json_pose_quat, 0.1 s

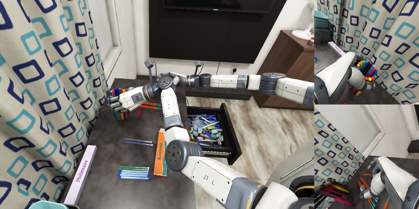R 649 -70 107, 26 94 -24, 96 -28 -5, 37, tips 15 11 113, 15 83 114, 7 43 75, -10 40 66, -21 39 60. L 667 158 145, 85 14 -50, 16 -99 -2, 62, tips 16 -8 124, 21 -82 125, 4 -86 125, -13 -86 122, -28 -81 109. Camera 198 362 591, 52 -48 -71, -66 -75 3
{"right": {"position": [0.649, -0.070, 0.107], "rotation": [0.386, -0.639, -0.460, -0.480], "gripper": 0.037, "thumb": [0.015, 0.011, 0.113], "index": [0.015, 0.083, 0.114], "middle": [0.007, 0.043, 0.075], "ring": [-0.010, 0.040, 0.066], "little": [-0.021, 0.039, 0.060]}, "left": {"position": [0.667, 0.158, 0.145], "rotation": [0.047, -0.863, -0.064, -0.498], "gripper": 0.062, "thumb": [0.016, -0.008, 0.124], "index": [0.021, -0.082, 0.125], "middle": [0.004, -0.086, 0.125], "ring": [-0.013, -0.086, 0.122], "little": [-0.028, -0.081, 0.109]}}

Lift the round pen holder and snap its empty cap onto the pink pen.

{"right": {"middle": [0.007, 0.043, 0.074], "ring": [-0.010, 0.041, 0.066]}, "left": {"position": [0.665, 0.129, 0.145], "rotation": [0.031, -0.865, -0.038, -0.500], "gripper": 0.047, "thumb": [0.016, -0.028, 0.122], "index": [0.021, -0.071, 0.124], "middle": [0.004, -0.078, 0.124], "ring": [-0.013, -0.083, 0.122]}}
